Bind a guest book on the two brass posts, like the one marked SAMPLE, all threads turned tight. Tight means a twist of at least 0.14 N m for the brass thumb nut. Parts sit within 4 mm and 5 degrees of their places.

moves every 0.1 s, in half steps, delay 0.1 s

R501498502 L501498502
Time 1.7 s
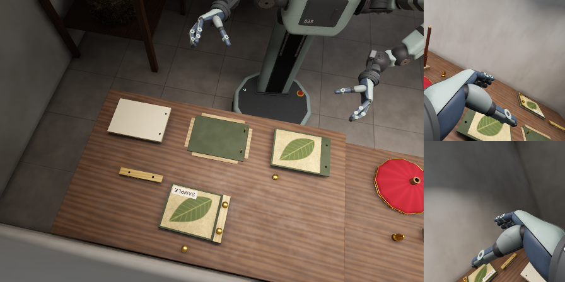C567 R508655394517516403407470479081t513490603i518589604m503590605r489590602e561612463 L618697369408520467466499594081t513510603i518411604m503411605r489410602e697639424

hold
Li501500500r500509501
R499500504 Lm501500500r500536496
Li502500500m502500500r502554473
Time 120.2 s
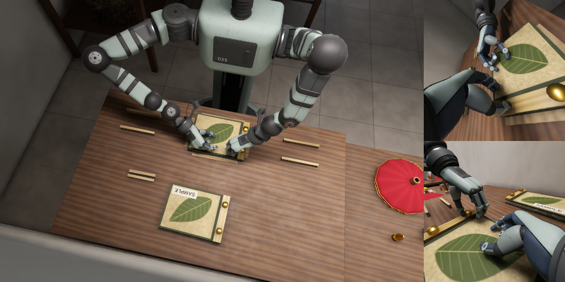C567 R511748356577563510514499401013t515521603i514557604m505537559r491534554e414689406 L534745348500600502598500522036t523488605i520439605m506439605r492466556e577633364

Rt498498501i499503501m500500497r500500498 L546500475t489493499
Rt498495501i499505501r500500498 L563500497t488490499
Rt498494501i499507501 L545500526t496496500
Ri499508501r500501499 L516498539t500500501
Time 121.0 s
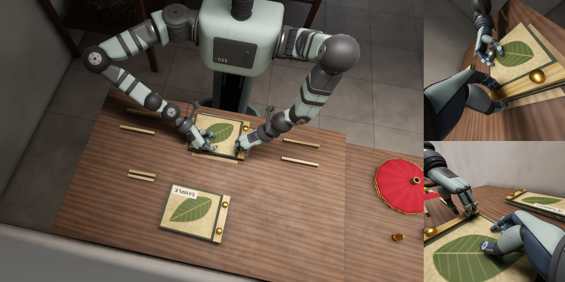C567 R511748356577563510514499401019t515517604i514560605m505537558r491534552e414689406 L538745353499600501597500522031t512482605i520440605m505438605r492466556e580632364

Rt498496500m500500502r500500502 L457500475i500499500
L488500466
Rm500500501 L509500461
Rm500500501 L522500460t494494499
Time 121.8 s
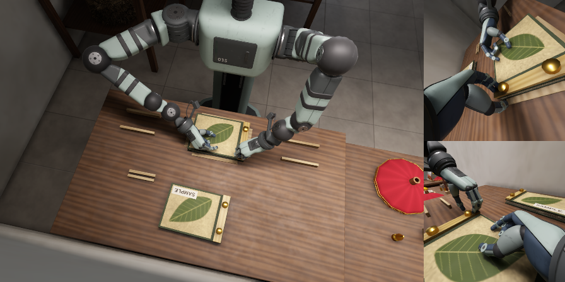C567 R511748356577563510514499401023t515514604i514562605m505537561r491534554e414689406 L543745345499600501597501522031t513481604i520436605m506439605r492466556e584633363

Lt500502500
Li499506499
L503500508
L503500520i499507499
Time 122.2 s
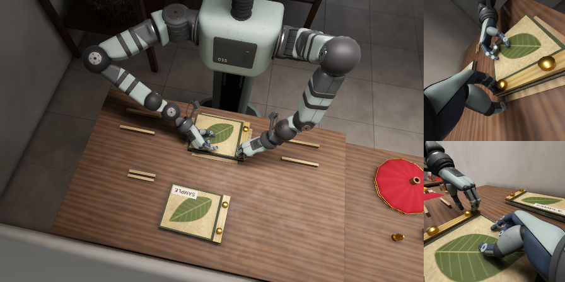C567 R511748356577563510514499401023t515514604i514562605m505537561r491534554e414689406 L543745346499600501597501522033t512483604i520435605m506439605r492466556e584633363

L499500534i500508500
L494500543
L484500544i501511499
L462500524i500512499
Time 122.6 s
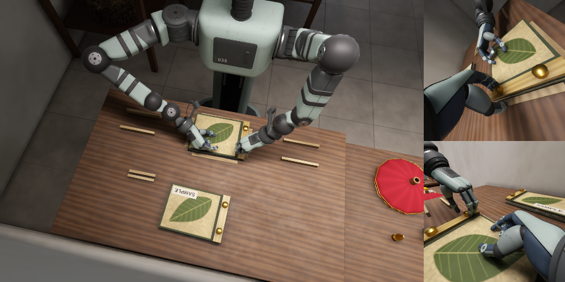C567 R511748356577563510514499401024t515513604i514562605m505537561r491534554e414689406 L541745352499600501597501523033t512483604i520440606m505435606r492466556e582632365

L442500497i500503499
L457500475i501497500
L488500466i501495500
L509500461t498496500
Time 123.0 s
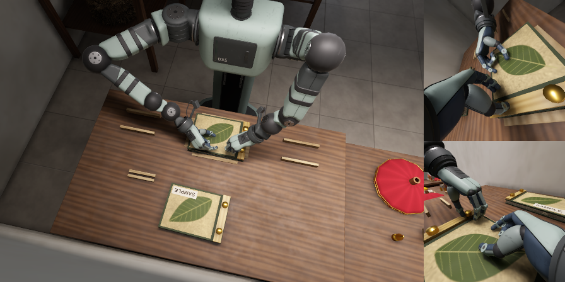C567 R511748356577563510514499401024t515514604i514564605m505537561r491534554e414689406 L533745350500600502598500522035t518487605i520441605m506439605r492466556e575632364

L522500460t493494500
L546500475t489492500
L560498496t488489499
L532498518t496496499
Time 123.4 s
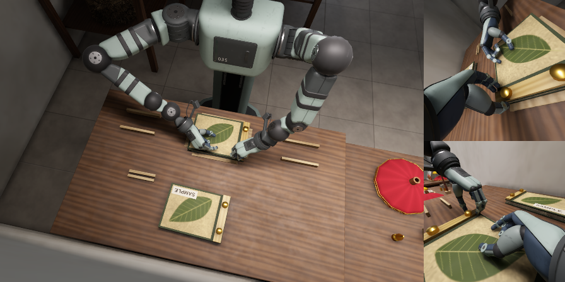C567 R511748356577563510514499401024t515513604i514563605m505537561r491534554e414689406 L541745345499600501598501522032t512482605i520439605m506435606r492466556e582633363

L495500523500500500500t500500499
L480500522501500502500t502502500i500501500
L488500513499500504500
L496500506
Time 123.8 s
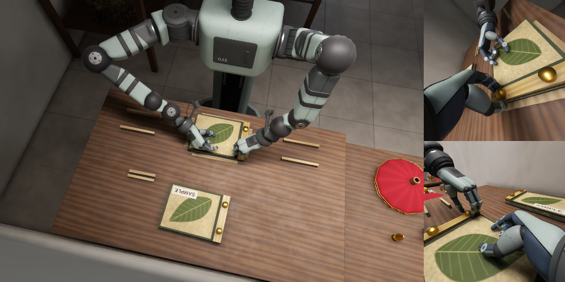C567 R511748356577563510514499401024t515514604i514564605m505537561r491534554e414689406 L539745349498600501597502522030t512482604i520439605m506439605r492466556e581633363

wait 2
Lt500499500i500501500m500501500
Lt500496500i500504500m500505500
hold
Lt500496500i500504500m500505500
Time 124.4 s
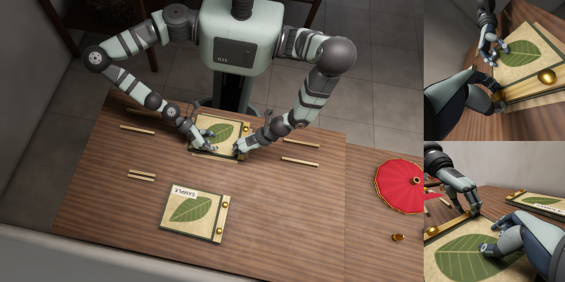C567 R511748356577563510514499401024t515513604i514563605m505537561r491534554e414689406 L539745349497600501597503522027t513480604i520441605m506442605r492466556e582633363

Lt500496500i500504500m500505500
Li500504500m500505500
Lt500497500i500504500m500505500
L503498501498502501500t500499500i500505500m500499500
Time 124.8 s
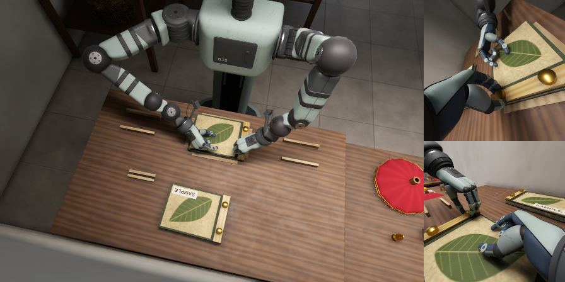C567 R511748356577563510514499401024t515513604i514563605m505537561r491534554e414689406 L539745349497600501597503522018t513477604i520445605m506446606r492466556e582633363

L503500501500510500500t500501500i500505500
L503500501500520500500t501489497i499505498m499507497r500500499
L503500501500528500500t502479492i498509496m499512495r500500497
L502498499500534500500t501485496i498506497m499509497
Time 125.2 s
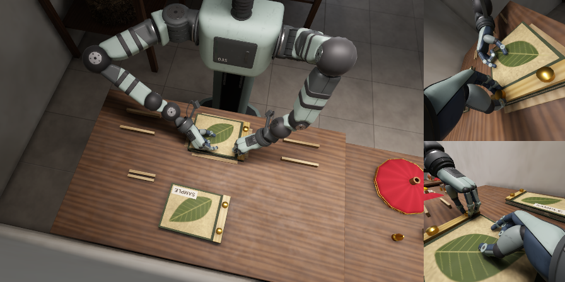C567 R511748356577563510514499401024t515513604i514563605m505537561r491534554e414689406 L539745349497600501599503512015t513475604i520447605m505447605r492466555e582634362

L502498499501536502500t501484494i498508497m500509496
L502498499501536502500t500481494i498511497m500510496r500500498
L503498501500536500500t499480492i499512496m500511495r500500498
L503498501500536500500r500500498
